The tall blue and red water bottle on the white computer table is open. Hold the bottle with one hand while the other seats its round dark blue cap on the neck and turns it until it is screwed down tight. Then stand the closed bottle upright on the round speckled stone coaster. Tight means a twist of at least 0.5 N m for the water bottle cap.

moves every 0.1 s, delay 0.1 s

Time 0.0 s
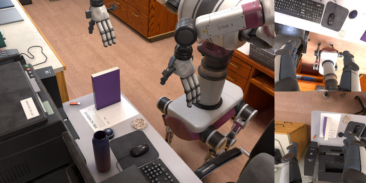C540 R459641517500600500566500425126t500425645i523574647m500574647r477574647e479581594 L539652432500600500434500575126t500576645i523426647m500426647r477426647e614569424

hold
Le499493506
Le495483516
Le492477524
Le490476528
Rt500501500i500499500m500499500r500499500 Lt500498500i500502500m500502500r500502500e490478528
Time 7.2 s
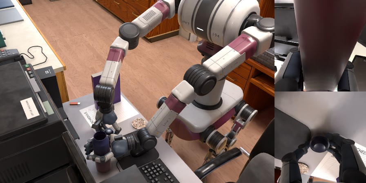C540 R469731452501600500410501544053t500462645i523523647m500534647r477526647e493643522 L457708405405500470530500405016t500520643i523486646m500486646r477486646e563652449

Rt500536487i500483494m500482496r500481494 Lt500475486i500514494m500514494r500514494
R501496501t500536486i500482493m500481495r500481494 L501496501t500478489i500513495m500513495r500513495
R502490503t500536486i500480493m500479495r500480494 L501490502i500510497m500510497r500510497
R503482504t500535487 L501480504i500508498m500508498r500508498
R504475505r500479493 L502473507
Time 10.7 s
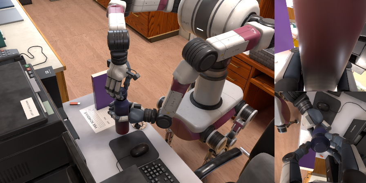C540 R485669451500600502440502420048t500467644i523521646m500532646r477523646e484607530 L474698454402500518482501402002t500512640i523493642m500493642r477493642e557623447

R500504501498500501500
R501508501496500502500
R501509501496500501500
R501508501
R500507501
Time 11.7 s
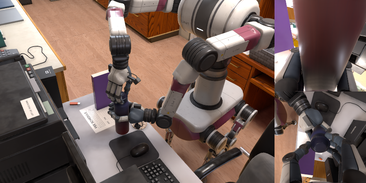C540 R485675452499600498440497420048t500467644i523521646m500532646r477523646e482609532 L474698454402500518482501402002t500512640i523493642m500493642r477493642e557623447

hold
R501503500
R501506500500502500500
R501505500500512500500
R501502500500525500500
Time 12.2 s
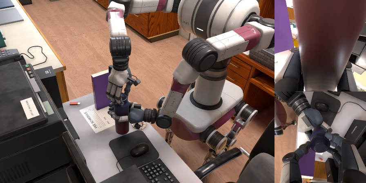C540 R486677452499600498438497422048t500467644i523521646m500532646r477523646e482610532 L474698454402500518482501402002t500512640i523493642m500493642r477493642e557623447

R501501500500538500500
R500501500500547500500
R500501500500551500500
R500501500500551500500
R500501500500551500500
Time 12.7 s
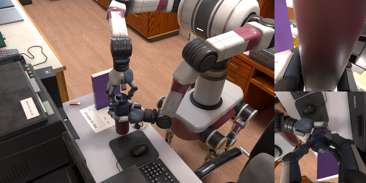C540 R485677452497600499401497486048t500467644i523521646m500532646r477523646e483608531 L474698454402500518482501402002t500512640i523493642m500493642r477493642e558623447

R500501500500552500500
R500501500500552500500
R501501500500551500500
R500501500500551500500
R500501500500551500500
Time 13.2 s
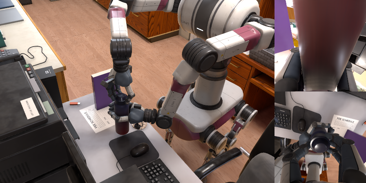C540 R485677452497600502430496571048t500467644i523521646m500532646r477523646e485606529 L474698454402500518482501402002t500512640i523493642m500493642r477493642e557623447

R500501500500552500500
R501501500500552500500
R500501500500551500500
R500501500500551500500
R500501500500552500500
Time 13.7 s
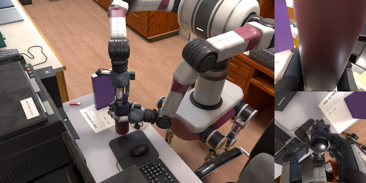C540 R485677452500600504516496599048t500467644i523521646m500532646r477523646e486604528 L474698454402500518482501402002t500512640i523493642m500493642r477493642e557623447

R501501500500552501500
R501501500500551501500
R500501500500551500500
R500501500499551500500
R500501500500552501500
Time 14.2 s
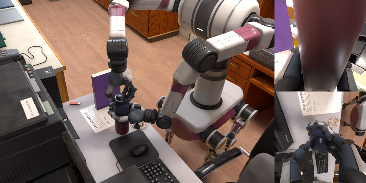C540 R485677452503600503589496546048t500467644i523521646m500532646r477523646e487602528 L474698454402500518482501402002t500512640i523493642m500493642r477493642e558623447

R500501501500552500500
R501501500500551500500
R500501500500551500500
R501501500500550500500
R501501500500541500500
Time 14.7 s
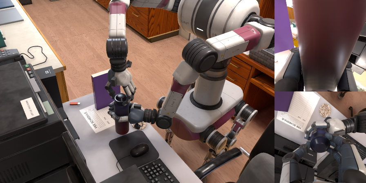C540 R486677452503600500590497456048t500467644i523521646m500532646r477523646e488598528 L474698454402500518482501402002t500512640i523493642m500493642r477493642e558623447

R501501500500530500500 L500499500499499499500
R500501500500517500500
Ri500483494m500479494
hold
hold
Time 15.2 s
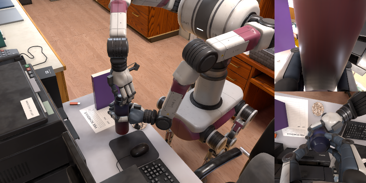C540 R486677452503600498570497428048t500466644i523520646m500532646r477524646e489595528 L474698455402500522478501402002t500512641i523493642m500493642r477493642e558624447

Rt500518496i500491498m500489498r500489497
Rt500499500i500499500m500500501r500499500
Rt500499500i500501500m500501500r500501500
Rt500498500i500503500m500503500r500502500
Rt500498500i500505500m500504500r500503500
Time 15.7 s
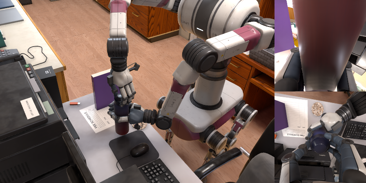C540 R486677452503600498569497427052t500464644i523520646m500534647r477526647e489595528 L474698454402500520480501402002t500512641i523493642m500493642r477493642e558624447

Rt500494500i500514501m500506500r500510500 Lt500477488r500508498
Rt500493500i500520500m500504500r500512500
Rt500496500m500501500r500508500
Rt500500501i500507500m500499500
Rt500503500i500501500
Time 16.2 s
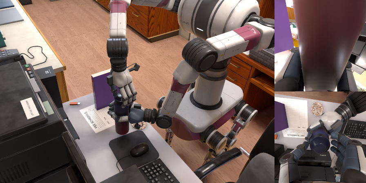C540 R486678452503600498567497426063t500458645i523539646m500538647r477537647e489595528 L474698454402500518482501402002t500512641i523493642m500493642r477493643e557623447

R500495500t500495500i500507500m500507500r500508500
R500488500t500494500i500507500m500508500
R499478502
R496468507
R488468517 L502500503
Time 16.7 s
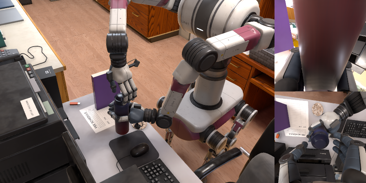C540 R485671452503600498567497426073t500454645i523545646m500545647r477545647e489593529 L474698454402500518482500402002t500512641i523493642m500493642r477493643e557623447

R478478529 L507501508e502499497
R471487538 L513503513e505501490
R469490542e485487538 L519505518e505501490
R471491541e488488537 L522505522
R473491538e489493535 L523504523
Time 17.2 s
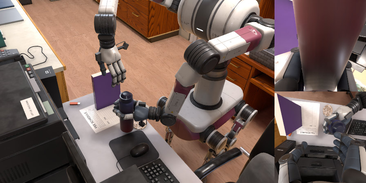C540 R473662469503600498567497426074t500453645i523545646m500546647r477545647e483585545 L480700460402500517483500402002t500512641i523493642m500493642r477493643e559623444

R477493532 L524505523
R483496523 L524507522
R490498513 L520506519
L515503515499500500500
L509501510
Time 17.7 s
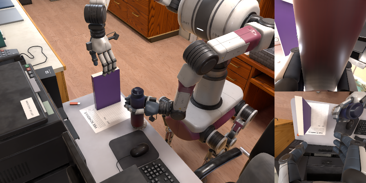C540 R464659482503600498567497426074t500453645i523545646m500546647r477545647e479583559 L492703471402500517483500402002t500512641i523493642m500493642r477493643e558625446

hold
R500500500 L501500501
hold
hold
hold
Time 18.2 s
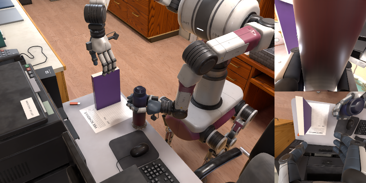C540 R464659482503600498567497426074t500453645i523545646m500546647r477545647e479583559 L494703473401500517483499402002t500512641i523493642m500493642r477493643e558626447

L500503500
L501507500500500499500
L501508500
L500506500
hold
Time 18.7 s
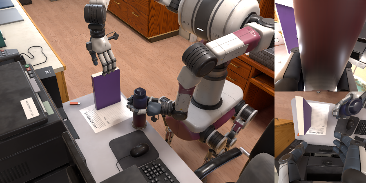C540 R464659482503600498567497426074t500453645i523545646m500546647r477545647e479583559 L494706473402500517483500402002t500512641i523493642m500493642r477493643e558628447

hold
hold
L500501500500500500500t500482491i500506499m500506499r500507498
Lt500494498i500502500m500502500r500502500
Lt500501500i500499500m500499500r500499500
